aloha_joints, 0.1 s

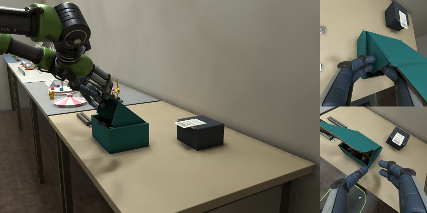R joints -13 -27 113 44 -72 38, 375 -65 202, 63 25 -74, 58 -79 22, 24, tips 0 -21 146, 12 20 146, -12 20 146. L joints 14 -10 76 76 -80 37, 446 123 113, 49 -45 -75, -13 -89 45, 0, tips 0 10 144, 12 -5 141, -12 -7 144. Torso joints 815. Base. Camera 101 -868 382, 49 83 -25, 86 -50 0
[0.242, -0.166, 1.321, 1.328, -1.397, 0.644, 0.00, 0.000, 0.010, 0.144, 0.012, -0.005, 0.141, -0.012, -0.007, 0.144, -0.221, -0.474, 1.970, 0.765, -1.255, 0.663, 0.19, 0.000, -0.021, 0.146, 0.012, 0.020, 0.146, -0.012, 0.020, 0.146, 0.815, 0.000, 0.000, 0.000]

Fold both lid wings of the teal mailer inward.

[0.242, -0.161, 1.315, 1.330, -1.402, 0.646, 0.00, 0.000, -0.011, 0.132, 0.012, 0.013, 0.131, -0.012, -0.002, 0.142, -0.328, -0.516, 2.051, 0.613, -1.235, 0.648, 0.19, 0.000, -0.022, 0.146, 0.012, 0.019, 0.147, -0.012, 0.020, 0.146, 0.815, 0.000, 0.000, 0.000]
